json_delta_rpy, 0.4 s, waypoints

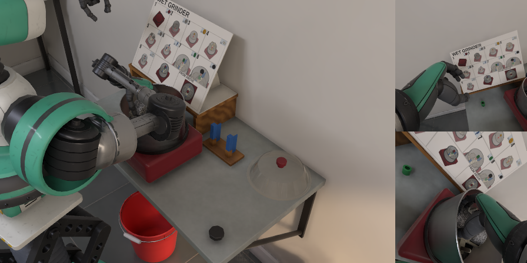R 494 61 175, -4 -18 -98, 98 -21 0, 59, tips 15 8 125, 24 83 125, 6 83 125, -10 43 56, -22 42 51. L 587 319 404, 15 -39 -91, -97 10 -21, 40, tips 15 -19 124, 24 -74 125, 7 -74 125, -10 -40 66, -22 -39 59. Base. Camera -284 -747 1050, 60 45 -67, 60 -80 0

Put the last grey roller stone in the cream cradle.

{"right": {"position": {"x": 0.2, "y": 0.1, "z": -2.4}, "rotation": {"roll": -0.1, "pitch": 0.0, "yaw": -0.1}, "grip": 0.47, "thumb": {"thumb_x": 3.2, "thumb_y": 47.1, "thumb_z": -13.0}, "index": {"index_x": -2.0, "index_y": -25.4, "index_z": -4.9}, "middle": {"middle_x": -0.6, "middle_y": -24.4, "middle_z": -7.0}, "ring": {"ring_x": -0.4, "ring_y": -0.4, "ring_z": -0.5}, "little": {"little_x": 0.7, "little_y": -0.9, "little_z": 0.8}}, "left": {"position": {"x": -0.5, "y": -0.1, "z": 0.3}, "grip": 0.41, "thumb": {"thumb_x": -0.2, "thumb_y": 0.0, "thumb_z": 0.0}, "index": {"index_x": 0.0, "index_y": -0.6, "index_z": 0.0}, "middle": {"middle_x": 0.0, "middle_y": 0.1, "middle_z": 0.0}, "ring": {"ring_x": 0.0, "ring_y": 0.0, "ring_z": 0.1}, "little": {"little_x": 0.1, "little_y": 0.0, "little_z": 0.1}}, "base": {"forward": 0.0, "left": -0.1, "turn_left": 0.0}}
